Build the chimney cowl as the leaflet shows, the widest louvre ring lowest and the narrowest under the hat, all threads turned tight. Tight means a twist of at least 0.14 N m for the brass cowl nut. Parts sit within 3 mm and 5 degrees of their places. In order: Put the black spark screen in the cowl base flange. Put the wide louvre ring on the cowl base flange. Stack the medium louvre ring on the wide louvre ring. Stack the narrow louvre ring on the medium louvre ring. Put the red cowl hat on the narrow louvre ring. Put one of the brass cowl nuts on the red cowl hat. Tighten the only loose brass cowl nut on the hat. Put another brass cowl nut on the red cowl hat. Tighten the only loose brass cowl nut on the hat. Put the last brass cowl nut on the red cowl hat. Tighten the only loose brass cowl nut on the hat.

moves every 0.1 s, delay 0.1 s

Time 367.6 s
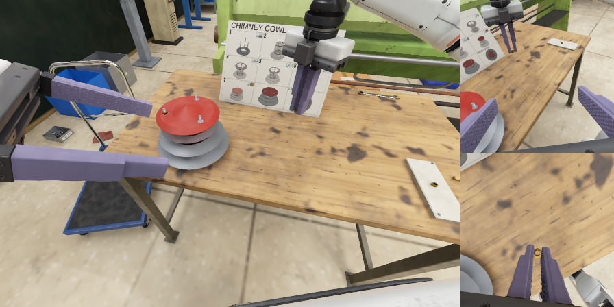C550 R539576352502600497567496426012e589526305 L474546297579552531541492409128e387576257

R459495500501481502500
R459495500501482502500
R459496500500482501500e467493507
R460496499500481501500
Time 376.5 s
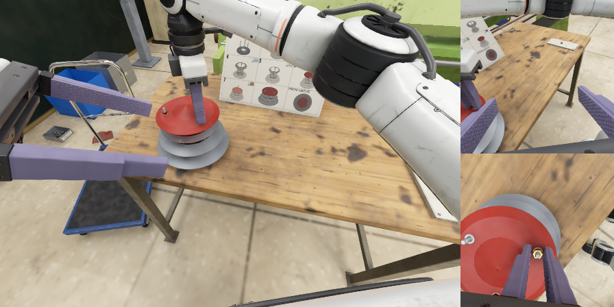C550 R479583350500600500545499411020e539527307 L474546297579552531541492409128e387576257

R500500500500447501500e501498501
R500500500500447501500
R500500500500448500500
R500501500500448500500
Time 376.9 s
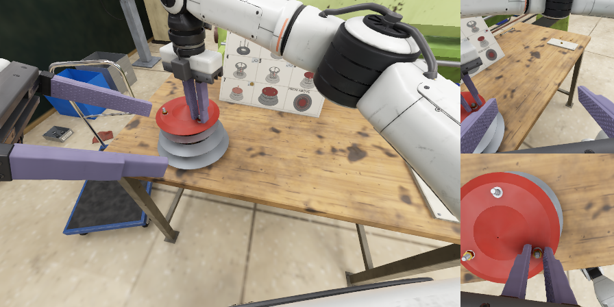C550 R479583350500600500596500471020e539527307 L474546297579552531541492409128e387576257

R500500501500447500500
R500500500500451500500e502498499
R499499500500470500500
R500497500500490500500
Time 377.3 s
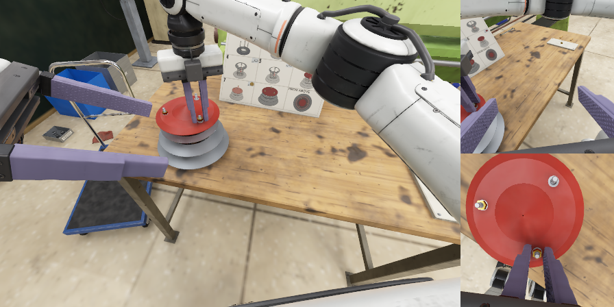C550 R479583350500600500593500535020e539526307 L474546297579552531541492409128e387576257

hold
hold
hold
R500500500500500500489
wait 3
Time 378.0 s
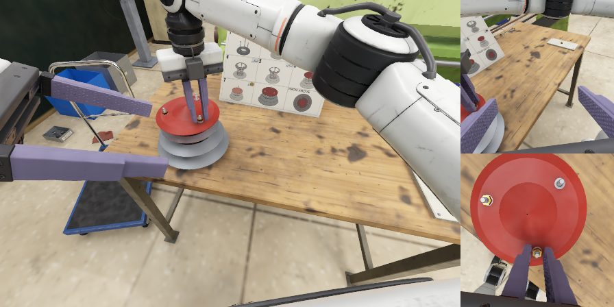C550 R479582350500600500593500537020e539526307 L474546297579552531541492409128e387576257

hold
hold
R500500501500512500500
R500500501500533500497
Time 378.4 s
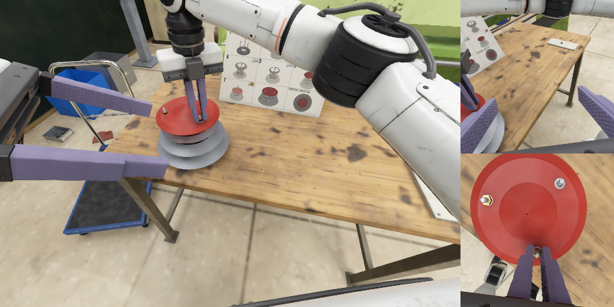C550 R479582350500600499594500534012e539526307 L474546297579552531541492409128e387576257

R500500501501548500497
R500500501501552500497
R500500501500552500505e502497499
R500500501500553500500
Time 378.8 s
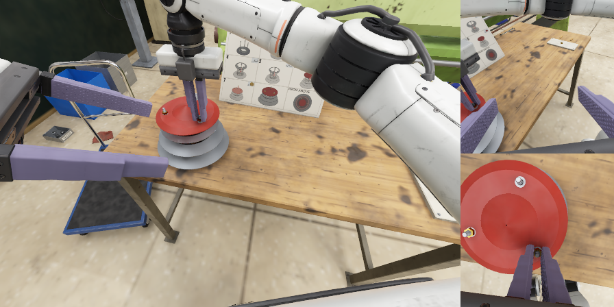C550 R479582350500600500594500465012e539526307 L474546297579552531541492409128e387576257

R500500501500553500500
R500500501500552500500
R500500501500552499500
R500500501500553499500e498497499
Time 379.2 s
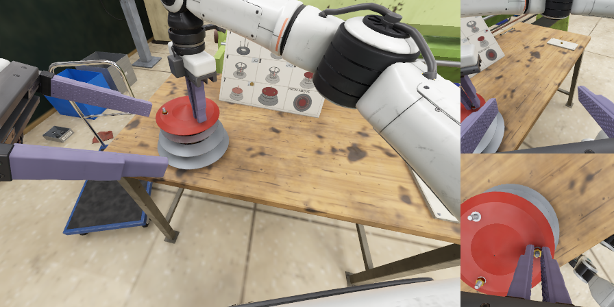C550 R479582350500600499540500408012e539527307 L474546297579552531541492409128e387576257

R500500501500553500500
R500500501501553500500
R500500501501553500500
R500500501500552500500e500498500
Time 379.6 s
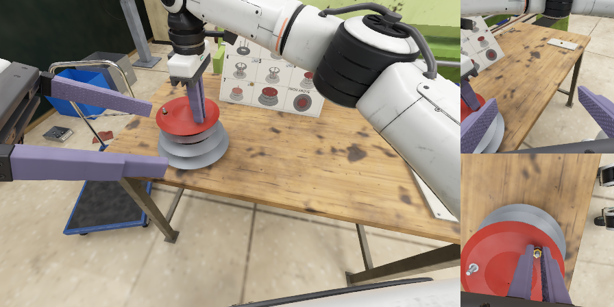C550 R479582350500600500461500408012e539527307 L474546297579552531541492409128e387576257

R500499501500552500500
R500499501500553500500
R500499501500553500500
R500499501500552500500e499496500
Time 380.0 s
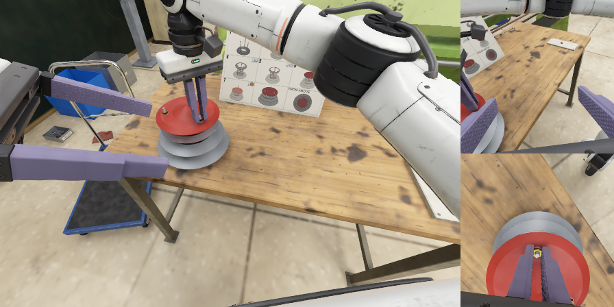C550 R479582350500600499407500464012e539526307 L474546297579552531541492409128e387576257

R500499501500552500500
R500499501500553500500
R500499501500553499500
R500499501500553499500
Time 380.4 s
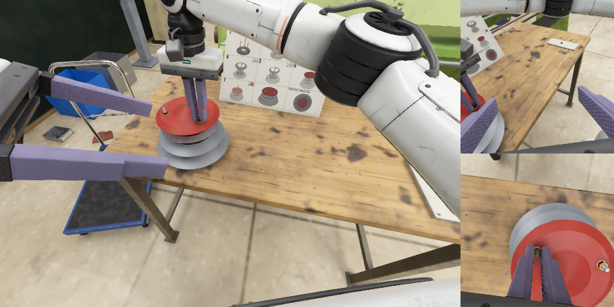C550 R479582350500600499409500542012e539526307 L474546297579552531541492409128e387576257

R500499501501553500500e501499501
R500499501501552500500
R500499501501552500500
R500499501501553500500e500498501
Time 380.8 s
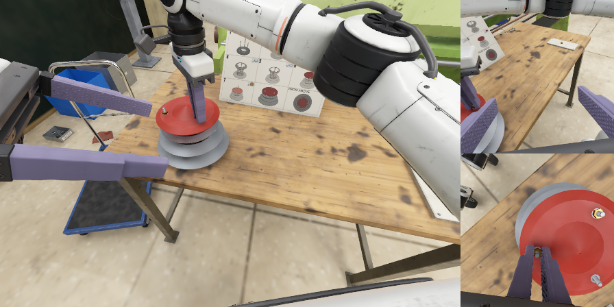C550 R479582350500600499467501595012e539526307 L474546297579552531541492409128e387576257

R500499501500541500500
R500499501500519500500
hold
hold
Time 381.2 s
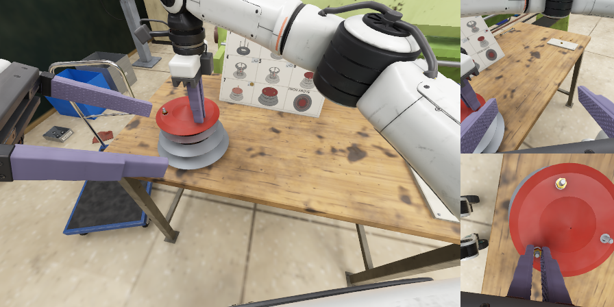C550 R479583350500600499514501599012e539526307 L474546297579552531541492409128e387576257

R500499501501500500510
R500499501501500500508
hold
R500499501500499500500
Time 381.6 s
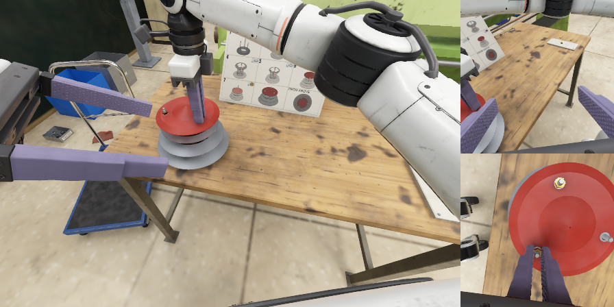C550 R479583350500600500515500599012e539526307 L474546297579552531541492409128e387576257

hold
hold
R500500499500496500500
R500500500500478500500
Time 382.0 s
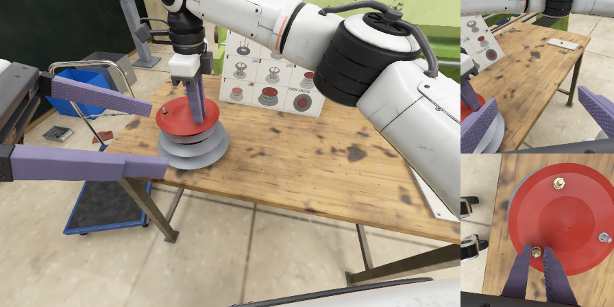C550 R478582350500600500514500599020e539526307 L474546297579552531541492409128e387576256

R500501500500458500500e499499500
R500501499500449500500
R500499500500447500500
R500500500500447500500
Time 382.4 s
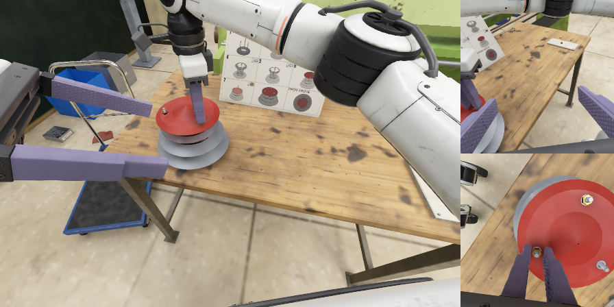C550 R479582350500600500453500588020e539526307 L474547297579552531541492409128e387576256

R500500500500447500500e502498499
R500500500500448500500
R500499500500448500500
R500500500500447500500
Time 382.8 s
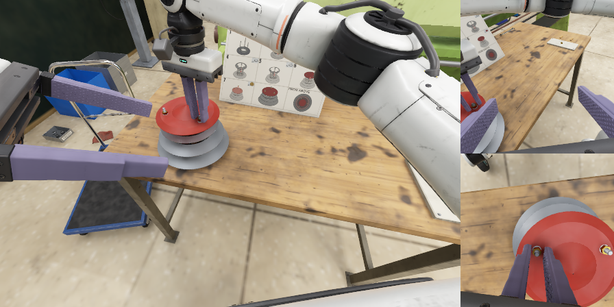C550 R478582350500600500404500527020e539526307 L474546297579552531541492409128e387576257

R500501500500447500500
R500500500500448500500e499498500
R500500500500448500500
R500499500500447500500
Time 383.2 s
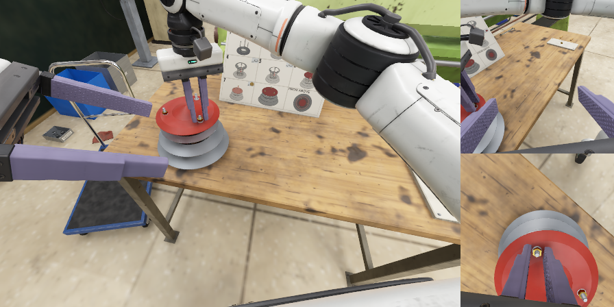C550 R479582350500600500414500449020e539526307 L474546297579552531541492409128e387576257

R500500500500447500500
R500500500500447500500
R500500500500447500500e499499500
R500500500500448500500
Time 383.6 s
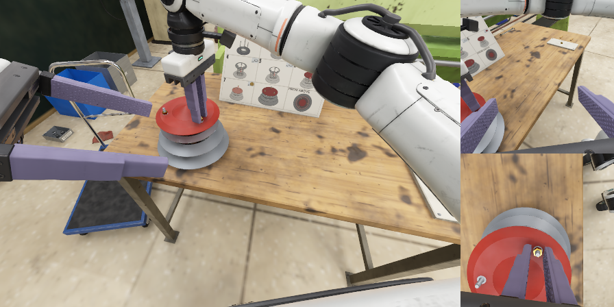C550 R479582350500600500477500403020e539526307 L474546297579552531541492409128e387576257

R500500500500448500500
R500500500500447500500e502498499
R500500500500447500500
R500500501500448500500
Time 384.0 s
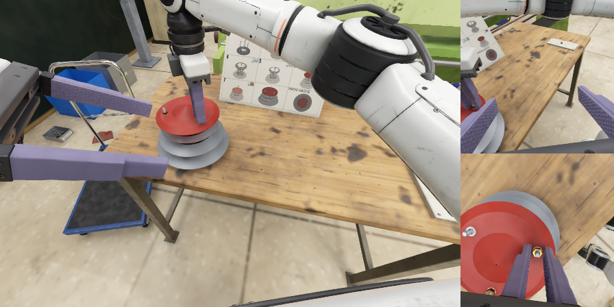C550 R479582350500600500555500416020e539526307 L474546297579552531541492409128e387576257

R500501500500448501500
R500500500500447501500
R500500500500447500500e501498499
R499500500500448500500
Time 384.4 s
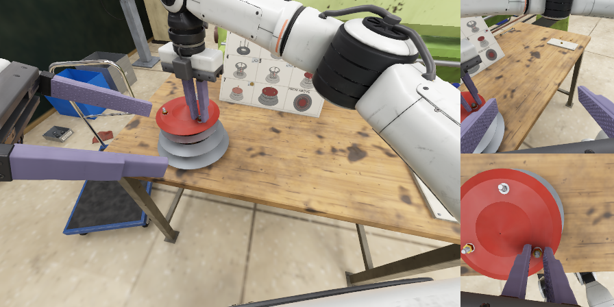C550 R479582350500600500598500481020e539526307 L474546297579552531541492409128e387576257

R500499500500451500500
R500500500500470500500
R500501500500490500500
R500501500
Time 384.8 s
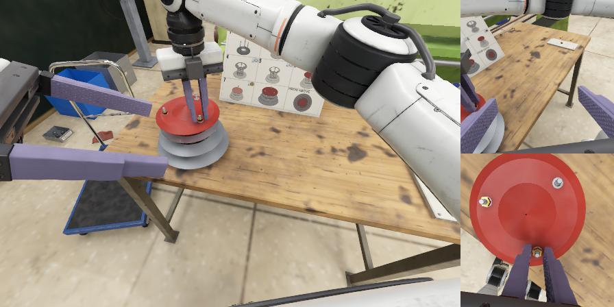C550 R479582350500600500593500537020e539527307 L474546297579552531541492409128e387576257

hold
hold
R500500500500500500489
hold
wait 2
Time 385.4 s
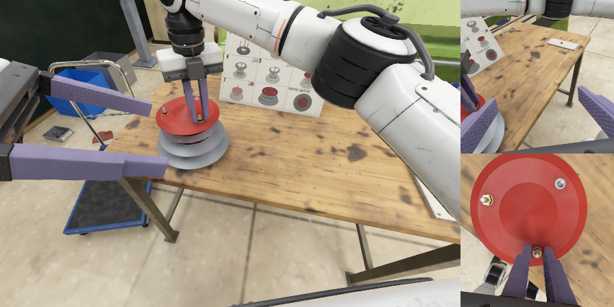C550 R479582350500600500593500537016e539527307 L474546297579552531541492409128e387576257

hold
hold
R500500500500512500500
R500500500500533500497
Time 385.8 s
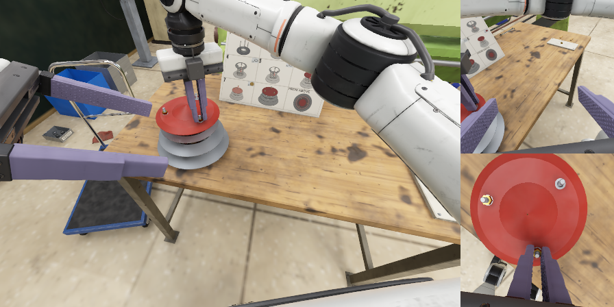C550 R479582350500600499595500530012e539527307 L474546297579552531541492409128e387576257

R500500500500548500497e501497500
R500500500500552500497
R500500500500553500505
R500500500500553500500
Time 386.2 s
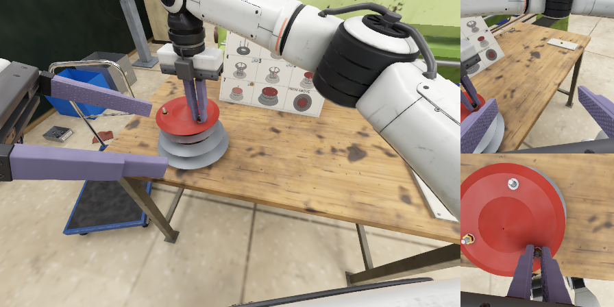C550 R479582350500600499590500456012e539527307 L474546297579552531541492409128e387576257

R500500500500553499500
R500500500500553499500e499497499
R500500500500552500500
R500500500500552500500
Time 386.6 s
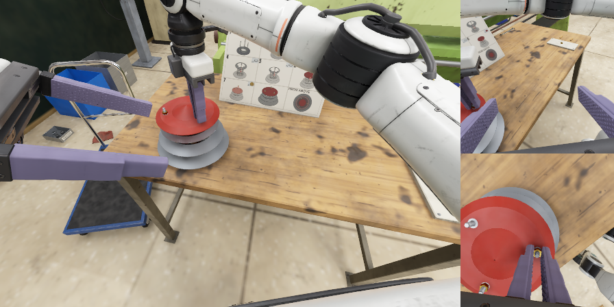C550 R479583350500600500531500405012e539526307 L474546297579552531541492409128e387576257

R500500500500553500500
R500500501500553500500e500498500
R500499501500553499500
R500499501500553499500
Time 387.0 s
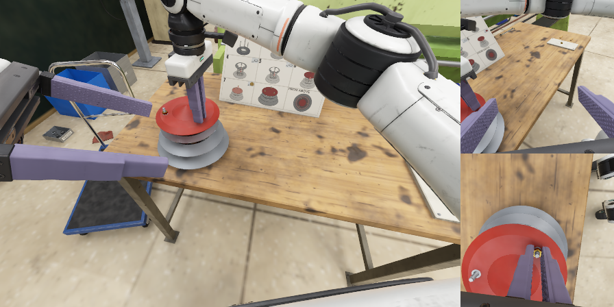C550 R479583350500600500452500412012e539526307 L474546297579552531541492409128e387576257

R500499501500552500500
R500499501501552500500e501498500
R500499501501553500500
R500499501500553500500
